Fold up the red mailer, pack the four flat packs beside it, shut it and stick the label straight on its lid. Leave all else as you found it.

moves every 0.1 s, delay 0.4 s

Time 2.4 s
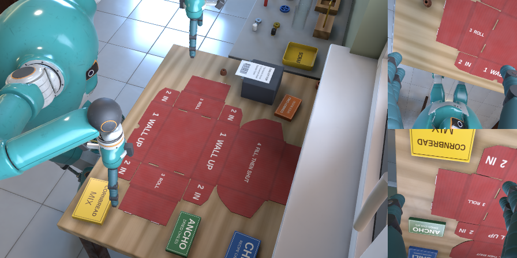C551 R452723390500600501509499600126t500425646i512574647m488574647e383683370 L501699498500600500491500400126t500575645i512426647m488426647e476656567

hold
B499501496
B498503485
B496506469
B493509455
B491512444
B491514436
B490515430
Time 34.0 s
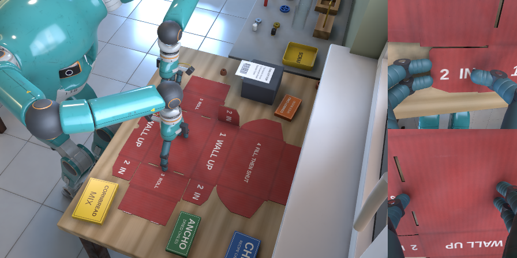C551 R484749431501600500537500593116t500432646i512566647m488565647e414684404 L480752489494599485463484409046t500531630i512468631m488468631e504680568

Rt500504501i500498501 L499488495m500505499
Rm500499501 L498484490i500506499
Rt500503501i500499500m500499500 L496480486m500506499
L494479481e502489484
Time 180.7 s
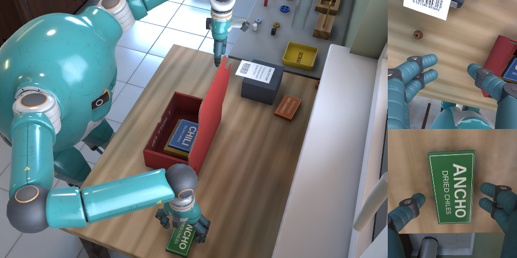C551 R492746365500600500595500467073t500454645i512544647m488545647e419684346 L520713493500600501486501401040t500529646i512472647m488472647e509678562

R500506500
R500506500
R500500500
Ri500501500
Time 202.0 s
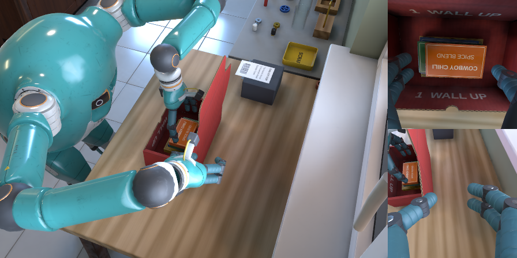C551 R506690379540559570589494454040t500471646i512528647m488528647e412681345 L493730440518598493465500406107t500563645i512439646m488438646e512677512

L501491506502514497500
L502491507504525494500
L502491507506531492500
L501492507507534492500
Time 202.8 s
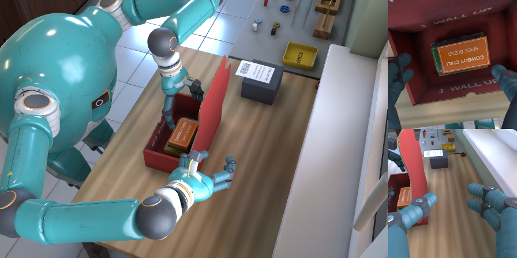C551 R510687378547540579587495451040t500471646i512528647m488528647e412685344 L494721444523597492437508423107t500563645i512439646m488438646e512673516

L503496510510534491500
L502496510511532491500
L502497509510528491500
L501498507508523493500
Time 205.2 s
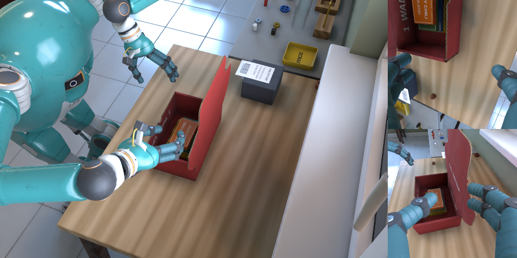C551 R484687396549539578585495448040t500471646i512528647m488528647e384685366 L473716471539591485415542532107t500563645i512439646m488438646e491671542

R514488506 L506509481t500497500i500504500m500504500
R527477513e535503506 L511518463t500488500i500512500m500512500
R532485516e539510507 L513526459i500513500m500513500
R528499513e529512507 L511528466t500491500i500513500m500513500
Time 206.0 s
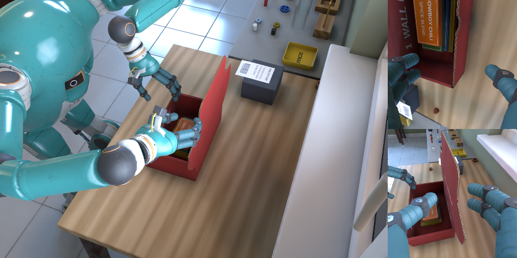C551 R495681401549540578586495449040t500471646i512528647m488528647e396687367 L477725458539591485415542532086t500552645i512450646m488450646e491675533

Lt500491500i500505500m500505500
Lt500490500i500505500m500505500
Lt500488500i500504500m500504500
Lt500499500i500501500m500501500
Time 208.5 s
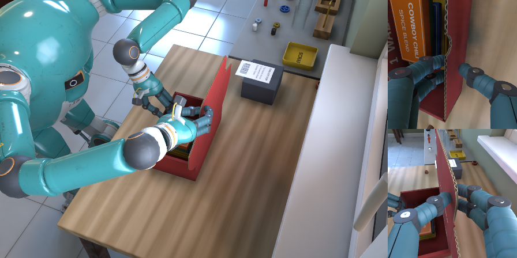C551 R503686413550539578586492449001t500491646i512509647m488508647e404691369 L478738454539591485415542532011t500516645i512487646m488489647e492683528

Rt500529481i500476487 Lt500499500i500501500m500503499
Ri500476486 Lt500487493i500510495m500514494
Lt500476485i500519489m500523488
R498500500499499498500 Lt500470480i500525486m500527485
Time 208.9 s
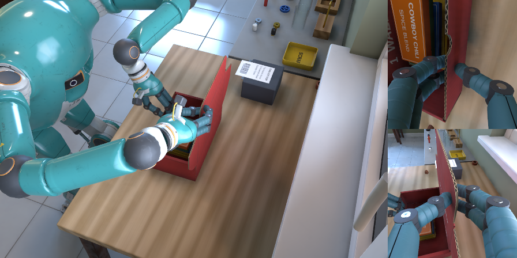C551 R503686413549539578586492449000t500493644i512507646m488506646e404691370 L478738454539591485415542532002t500511646i512491647m488492647e492683528

R494500502496497493500 Lt500472481i500524486
R488500504491493487500e489499496 L500500500
R481502506486489479500e482501493 L500502500t500473482
R477504508483487474500e479503492 L500503500
R478506508481486472500 L500506500
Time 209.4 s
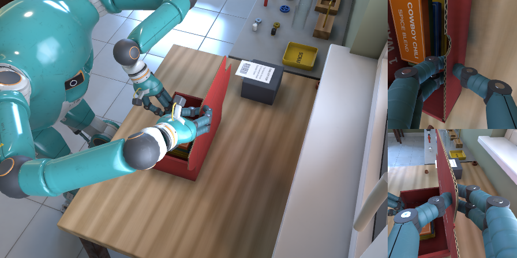C551 R503686413550539578586489450000t500493644i512507646m488506646e404691369 L478738454539591485415542532000t500508644i512493646m488494646e492683528

R481508507480485471500 L500507500
R487510505480485471500i500472485m500480488
R492512504481485472500
R495515503480485473500 Lt500475484m500527484
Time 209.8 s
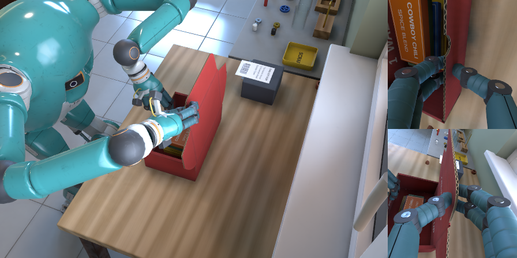C551 R494687416550539578583453470000t500493644i512509646m488505646e397692367 L478738454539591485415542532000t500507643i512493646m488494647e492684528

R496516502479485472500e495507497
R498517501480485472500e496508499
R500517501480485472500m500481490
R501517500480485473500
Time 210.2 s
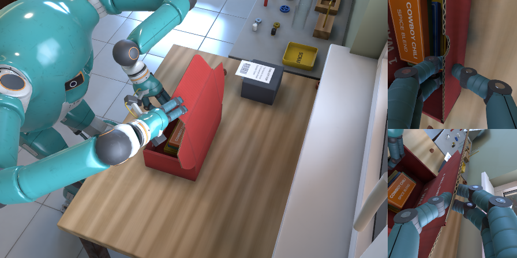C551 R488690418550538578557418503000t500493645i512510646m488504645e390696365 L478738454540590485415543532000t500506643i512493646m488493647e492685528

R503517500480484473500
R504517499480484472500
R505516499480485472500e505512501
R506515498479485473500e507512502 Lt500476485i500525485m500528484
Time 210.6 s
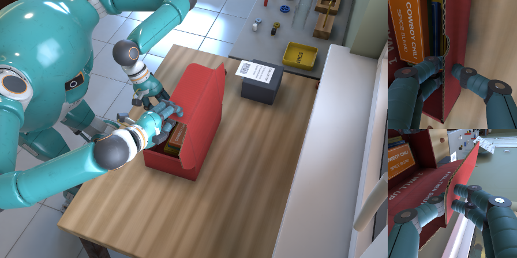C551 R487695419551538577513408536000t500491645i512509647m488505645e388699364 L478738454540590485415543532000t500506643i512493646m488493647e492685528

R506513498481487476500e508512502
R505509498488492486500t500532478i500474485
R503505499494497495500
hold
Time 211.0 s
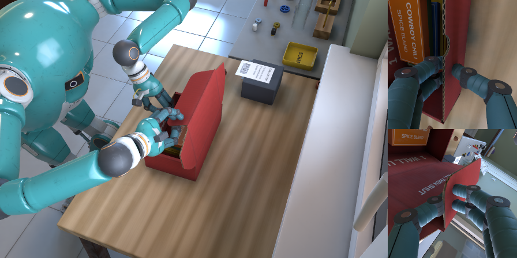C551 R488701418550537578466426558000t500491646i512508646m488506645e389706364 L478738454540590485415543532000t500506643i512493646m488493647e492684528

hold
R501501500503503508500t500522488i500484492m500486494
R500499500508507515500t500505498i500496499m500497499
R500497501512511523500t500499500i500501500m500501500
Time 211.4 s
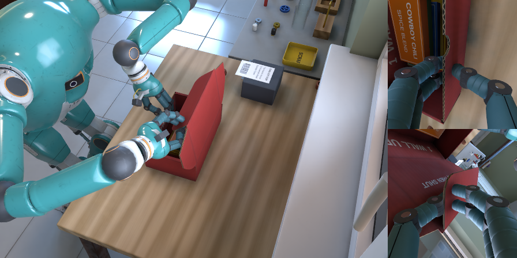C551 R489703418550537578446443562000t500491646i512507646m488506645e391710364 L478738454540590485415543532000t500506643i512493646m488494647e492684528

R500494501517514529500t500498500i500503500m500502500
R500492501519516531500t500497499i500504500m500503500e496483499
R501490500520516532500t500495499i500506500m500505500e498482500
R502488499520516532500t500487499i500515500m500515500
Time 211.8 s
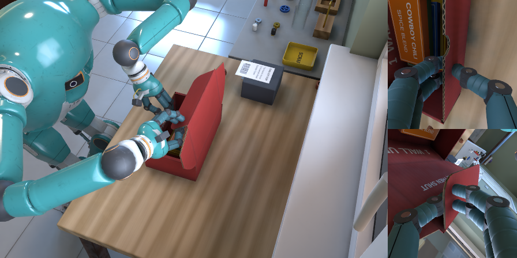C551 R489702418550538578459431559000t500490646i512507646m488507645e391709364 L478738454540590485415543532000t500506643i512493646m488493647e492684528

R504487498520516531500t500481500i500525499m500525500 Lt500476486i500526485m500528483
R506488498520516530500i500525499m500518501
R506486496519515528500i500513500m500509501
R499487490513509518500t500497500i500501501
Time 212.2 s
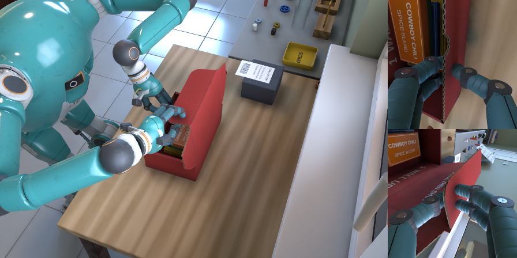C551 R489697418549539578509409540010t500485646i512513646m488512646e390702364 L478738454540590485415543532000t500506643i512493646m488494647e492684528

R493488483506504508500i500495501e493491500
R491489478502502505500e492492499
R495490475502503506500e498493500 Le500501500
R509492470507507516500e515492505
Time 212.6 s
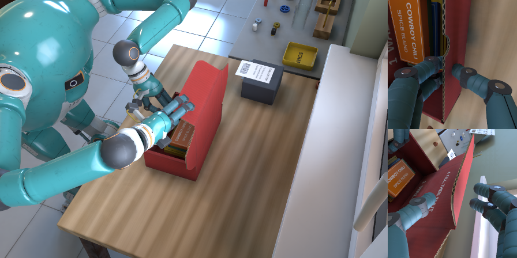C551 R490692417549539578553416509049t500468646i512536646m488532647e392698365 L478738454540590485415543532000t500506643i512493646m488494647e492684528

R524494466511512526500
R534500467513514530500
R537508472513515531500 Lt500477487
R536516479511515529500
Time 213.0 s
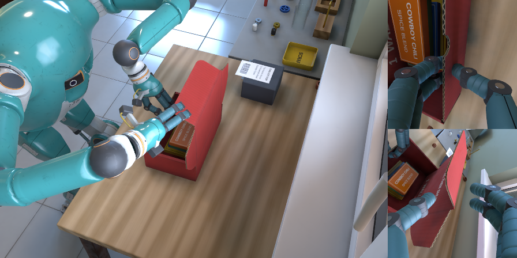C551 R488687407549540577562422501046t500468646i512531647m488531647e390694365 L478738454540590485415543531000t500506643i512493646m488493647e492684528

R534522486510515527500
R527530492507513521500
R517538497504509514500
R509542500502505508500
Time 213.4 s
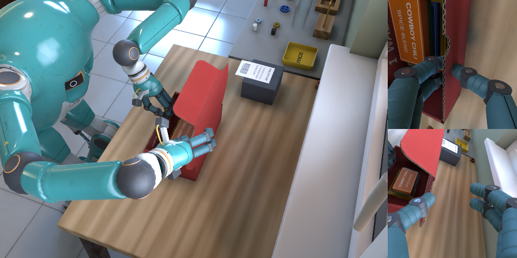C551 R502688393545547576587458474046t500468646i512531647m488531647e408691371 L478738454540590485415543532000t500506643i512493646m488494647e492684528

R503542503e490521490
R500536504e486518489
R499529503e489513491
R493521502e485512490
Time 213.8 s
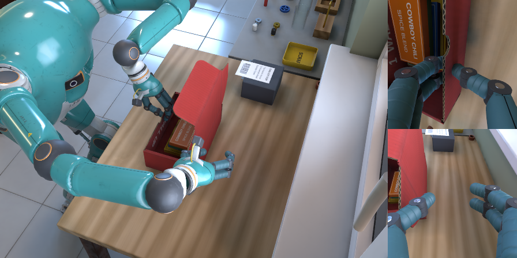C551 R512702390543553573589487457046t500468646i512531647m488531647e422691380 L478738454540590485415543532000t500507643i512493646m488494647e492684528

R483511500e476507485 Li500527484m500529482
R477505501
R477504504
R479503507
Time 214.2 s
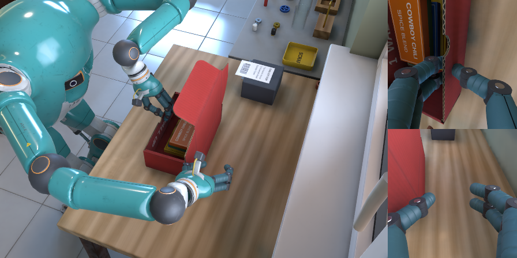C551 R511716392543553573589488457046t500468646i512531647m488531647e418699376 L478738454540590484415543531000t500506643i512493646m488494647e492684528

R480505509
R483505513500500499500
R487504516t500498500
R493502521
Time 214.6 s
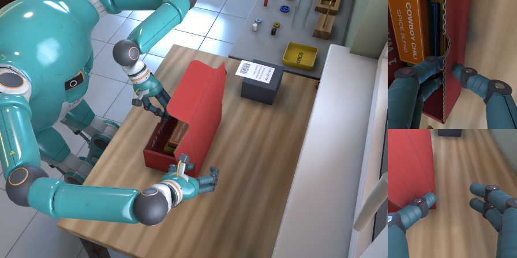C551 R502719393543553573589488456045t500469646i512531647m488531647e406701369 L478738454540590485415543532000t500507643i512493646m488494647e492684528

R500498525t500495501
R507496527
R512496526500499500500t500494501e513497504
R508497509 Lt500478488i500527483
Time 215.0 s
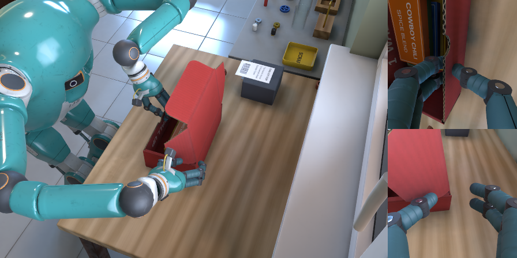C551 R495721399544553573589487456043t500471645i512531647m488531647e396701366 L478738454540590485415543532000t500507643i512493646m488494647e492684528

R499498485t500497500
R497494470
R503486469
R507477480t500501500
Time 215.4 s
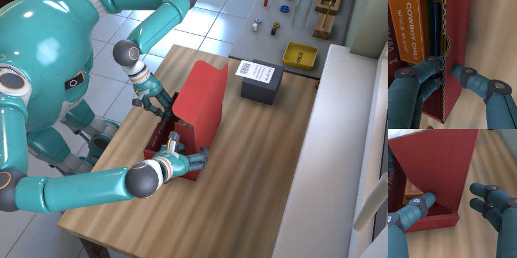C551 R498719410543553573589487457047t500467646i512531647m488531647e397700366 L478738454540590485415543532000t500507643i512493646m488494647e492684528

R506472490t500502500
R503478496t500503500
hold
R501499500
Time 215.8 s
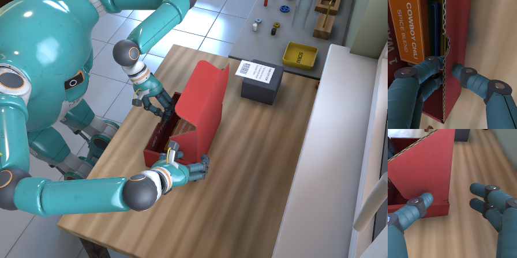C551 R498715399543553573589487457049t500465646i512531647m488531647e399700367 L478738454540590485415543532000t500507643i512493646m488494647e492683528

hold
hold
hold
hold
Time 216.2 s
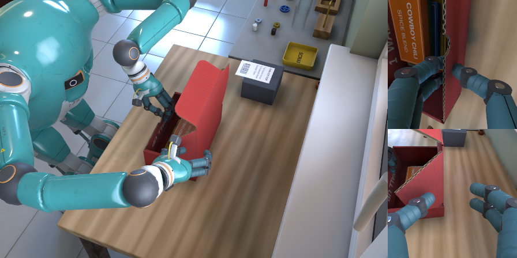C551 R499707397543553573589487457047t500468646i512531647m488531647e402697368 L478738454540590485415543532000t500507643i512493646m488494647e492683528

hold
R501502499
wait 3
R499501505501501502500t500505500i500495500m500495500
R497501512502502503500
R496500517502502502500t500505500i500495500m500495500
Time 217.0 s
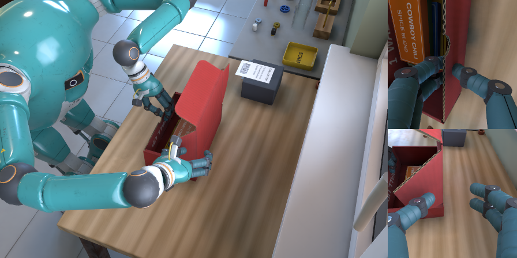C551 R499708397543553573589487457047t500468646i512531647m488531647e403697368 L478738454540590485415543532000t500507643i512493646m488494647e492683528

R495500520t500505500i500495500m500495500e490496496 Lt500479489m500530481
R498500522500500500500t500505500i500495500m500495500
R503500521t500505500i500495500m500495500
R507500519t500504500i500495500m500495500
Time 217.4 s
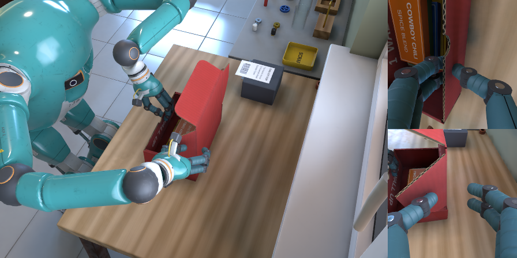C551 R498708400543553573589490455038t500472646i512527647m488527647e401697368 L478738454540590485415543532000t500507643i512493646m488494647e492683528

R510500516t500504500i500495500m500495500
R511500512t500504501i500495500m500495500
R511500509t500499501i500498500m500495500
R509501506t500499500m500499499
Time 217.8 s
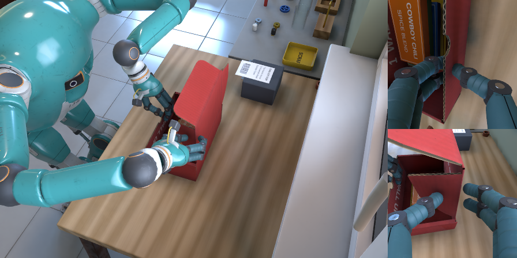C551 R498708409543553573589491455025t500479645i512521647m488522647e399696367 L478738454540590485415543532000t500507643i512493646m488494647e492684528

R508501503t500512495i500490496m500491496
R506501502t500525488i500481492m500483493
R504501501t500531482i500476489m500477490
Rt500522487
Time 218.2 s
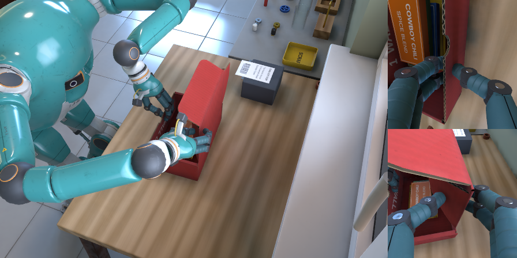C551 R502708414543553573589490455019t500481646i512518647m488517647e403696368 L478738454540590485415543531000t500507643i512493646m488494646e492684528

Rt500517491i500484493m500485494
Rt500513494i500487495m500488496
hold
hold
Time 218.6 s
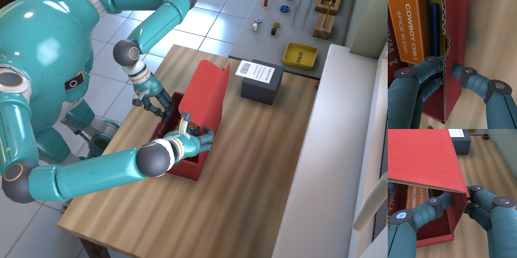C551 R503708415543553573589491455001t500492641i512510644m488510644e406697369 L478738454540590485415543531000t500507644i512493646m488494646e492684528

Rt500517491i500485493m500486493
Rt500520489i500482492m500483492 Li500528482
Ri500483492m500484492
Rt500516492i500486494m500487494 Lt500484493i500522488m500523487
Rt500518490i500484492m500484493 L499503501t500494498i500508497m500508497
Rt500521488i500481491m500482492 L500500501t500501500i500499500m500499500
Rt500522487i500480490m500481491 L500500500t500502500i500498500m500498500
Rt500518490i500484492m500485493 L500498500t500503499i500498499m500498499
R500501501t500514493i500487494m500488494 L500488502t500504500i500497499m500497499
R500502501 L503476506499501502500t500514501i500488500m500485499
R500504500 L510466520495501507500t500519501i500481500m500479499
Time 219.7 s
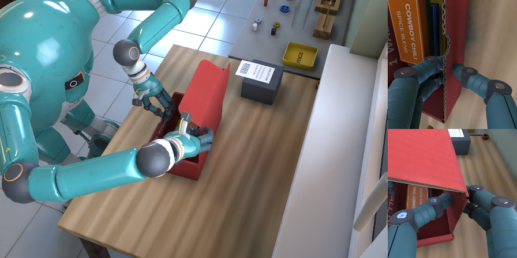C551 R504708415543553573589490455001t500492642i512510645m488509644e406697369 L478738454539591485415542532000t500508644i512491647m488492647e492684528

Rt500517491i500485493m500485493 L518460535491502512500t500515501i500485500m500484500
R501504500t500520489i500482492m500483492 L524459541490503515500i500491500
Rt500523486i500480490m500481490 L526459540490503515500t500503501
L528460539490503515500
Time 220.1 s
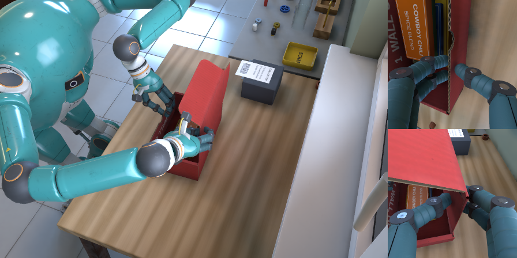C551 R503708415543553573589490455001t500492642i512510645m488510645e406697369 L479733455538591484415541532011t500514644i512486646m488487646e492681530

Ri500479489m500480490 L530461538490503515500t500501500
L534461536489502515500
L539465529490502515500e493502526
L548474513490503515500e500504503
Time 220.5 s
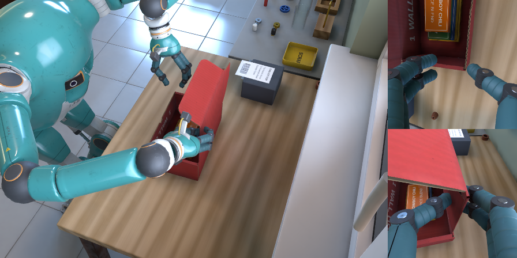C551 R504708415543553573589490455001t500492642i512510645m488510644e405697369 L488715471519594470409528530040t500529645i512472646m488472646e495680558

L554485495490503514500e508508480
L553497481493502509500e511505464
L547502476497500504500
L532504481
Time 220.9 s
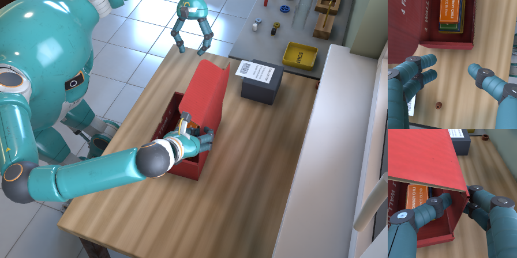C551 R504708415543553573589490455000t500492642i512510645m488510644e405697369 L502698486496589455405511531041t500530645i512471646m488471646e492682577

L518503488
L509501494
hold
L501501499500500500500
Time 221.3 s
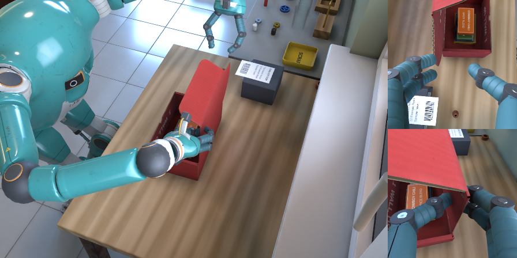C551 R504708415543552573589490455000t500492642i512510645m488510644e405697369 L523695480481582446406500533042t500530645i512471646m488471646e495684564

L500501500
L500501499t500496500i500503500m500504500
L499505496i500504500
L498512492t500495500i500504500m500504500
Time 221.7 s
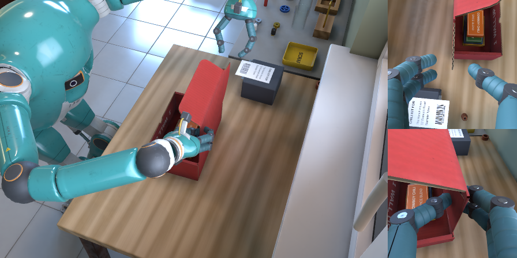C551 R504708415543553573589490455000t500492642i512510645m488510644e406697369 L528695477481582446406500533042t500530645i512471646m488471646e496683558

L497517489t500495500i500504500m500504500
L496519487t500496500i500504500m500504500
L496521486t500496500i500504500m500504500
L496519487t500496500i500504500m500504500
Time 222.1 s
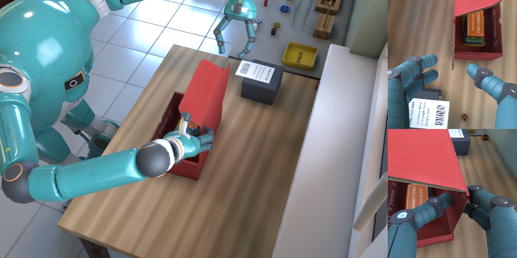C551 R504708415543553573589490455000t500492642i512510645m488510644e406697369 L528696477481582446406500533037t500527645i512473646m488474646e496684558

L497512493t500496500i500504500m500504500
L499504498t500496500i500504500m500504500
Lt500496500i500504500m500504500
Lt500496500i500504500m500504500
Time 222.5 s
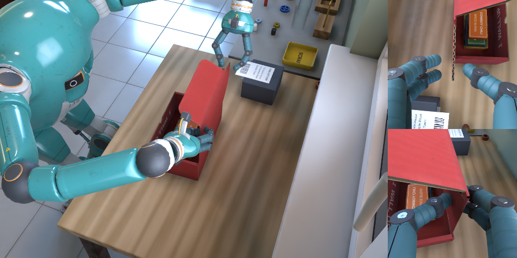C551 R504708415543553573589490455000t500492642i512510645m488510644e406697369 L526704471481582446406500533027t500522645i512478646m488478646e497688557

Lt500496500i500504500m500504500
Rt500522488i500478489m500479490 Lt500496500i500504500m500504500
Lt500496500i500504500m500504500
L500500500500499500500t500496500i500504500m500504500
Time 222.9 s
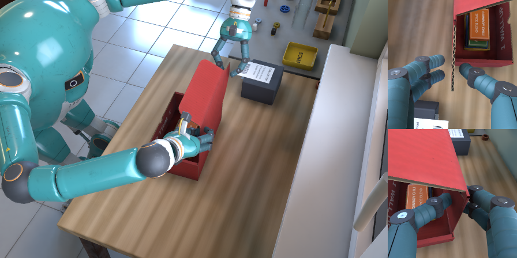C551 R504708415543553573589490455000t500492642i512510645m488510644e406697369 L525707469481582446406500533018t500517645i512482646m488483646e497690557

L498500500500492500500t500496500i500504500m500504500
L495501501500483500500t500496500i500504500m500504500
L492501502500473501500t500495500i500504500m500504500
L489501502500465501500t500501500i500504500m500499500
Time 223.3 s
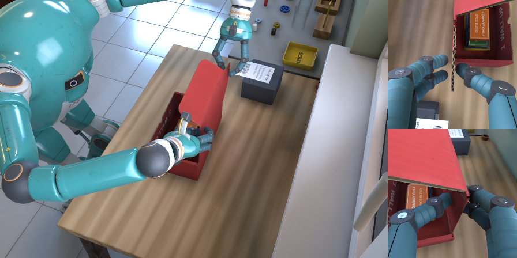C551 R504708415543552573589490455000t500492642i512510645m488509645e405697369 L525707469481582446406500533008t500512645i512487646m488487646e497690556

L487501500500463500500t500501500i500502500m500500499
L486501499500465501500t500491496i500505498m500509496e494484512
L486501497499467501500t500482491i500511494m500516493
L486500495499468501500t500477487i500516491m500522490
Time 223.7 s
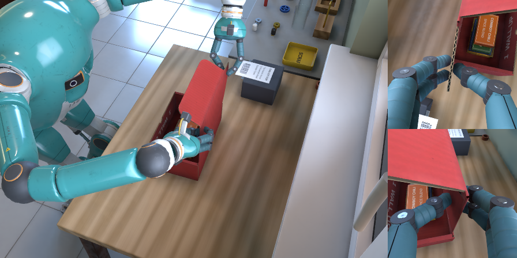C551 R504708415543553573589490455000t500492642i512509645m488509645e405697369 L524707470495582443400500509001t500508646i512491646m488490647e496689564

L487500493500469501500t500479488i500515492m500523490
L488500491500469501500
L490500490500469501500
L491500489500470500500
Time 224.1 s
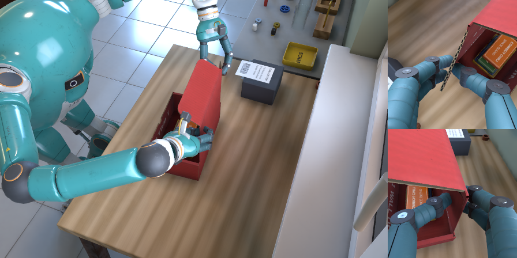C551 R503708415543553573589490455000t500492643i512509645m488509645e406697369 L519707470525582448410501457000t500507645i512494646m488487647e494683570

L494500490500477500500
L497500493500486500500
L499500497500493501500
hold
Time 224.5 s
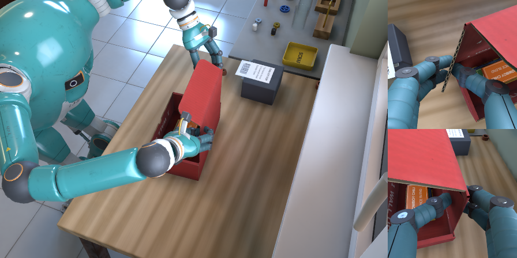C551 R504708415543553573589490455000t500492642i512509645m488510645e406697369 L514707468545582465438500421000t500506644i512494646m488489647e494677560

hold
L497500497496500489500t500485492i500512495m500515494
L493499496493502480500t500495497i500504498m500505498e499497506
L492499496496512484500t500501500i500500499m500499500
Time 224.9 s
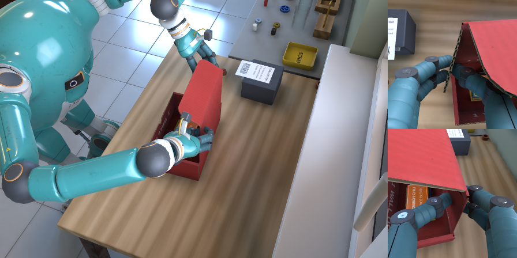C551 R504708415543553573589490455000t500492643i512509645m488510645e406697369 L512707465552582477459500409000t500506645i512494646m488489647e493675551

L494499497501522493500t500502500i500499499m500497500
R501505501 L494500500503527496500t500504500i500500499m500496500
L494501501503528496500t500505500i500501498m500495500
L494501501502529495500t500514501i500493498m500489500
